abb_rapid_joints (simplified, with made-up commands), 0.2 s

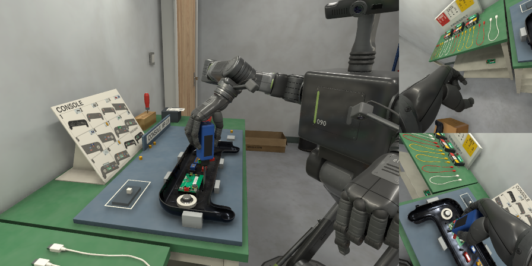R joints 105 36 -89 116 -115 88 -96, 477 -97 184, 0 2 -100, 100 -8 0, 36, tips 14 21 124, 21 71 126, 3 72 125, -12 73 120, -28 68 109. L joints -19 113 26 127 76 -55 58, 424 311 167, -1 0 -100, -100 0 1, 24, tips 15 -20 125, 15 -74 126, 6 -44 74, -10 -40 66, -21 -39 59. Torso joints 272. Base. Camera 755 470 428, -39 -86 -32, -91 41 1
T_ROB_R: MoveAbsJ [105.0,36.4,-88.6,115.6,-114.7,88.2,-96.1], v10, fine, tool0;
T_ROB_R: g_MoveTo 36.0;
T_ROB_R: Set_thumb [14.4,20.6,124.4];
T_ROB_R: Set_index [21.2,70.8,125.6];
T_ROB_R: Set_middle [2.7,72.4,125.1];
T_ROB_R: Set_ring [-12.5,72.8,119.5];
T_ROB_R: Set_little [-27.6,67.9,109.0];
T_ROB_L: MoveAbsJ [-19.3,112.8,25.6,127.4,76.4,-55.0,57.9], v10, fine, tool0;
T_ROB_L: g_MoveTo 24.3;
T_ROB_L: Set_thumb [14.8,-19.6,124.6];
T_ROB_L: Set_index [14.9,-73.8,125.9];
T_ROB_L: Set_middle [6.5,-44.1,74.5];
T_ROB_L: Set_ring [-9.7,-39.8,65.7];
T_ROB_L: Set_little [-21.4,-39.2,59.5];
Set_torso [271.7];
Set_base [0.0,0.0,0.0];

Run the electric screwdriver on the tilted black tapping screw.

T_ROB_R: MoveAbsJ [104.8,36.8,-88.5,115.8,-114.8,87.9,-96.0], v10, fine, tool0;
T_ROB_R: g_MoveTo 20.9;
T_ROB_R: Set_thumb [14.8,60.4,109.5];
T_ROB_R: Set_index [19.8,49.3,119.5];
T_ROB_R: Set_middle [3.1,61.4,121.3];
T_ROB_R: Set_ring [-11.1,64.6,117.5];
T_ROB_R: Set_little [-27.5,67.8,109.0];
T_ROB_L: g_MoveTo 24.5;
T_ROB_L: Set_thumb [14.9,-19.1,124.6];
T_ROB_L: Set_index [14.8,-73.9,125.9];
T_ROB_L: Set_middle [6.4,-44.0,74.5];
T_ROB_L: Set_ring [-9.8,-40.0,65.1];
T_ROB_L: Set_little [-21.3,-39.2,58.7];
Set_base [-0.2,-0.1,0.0];
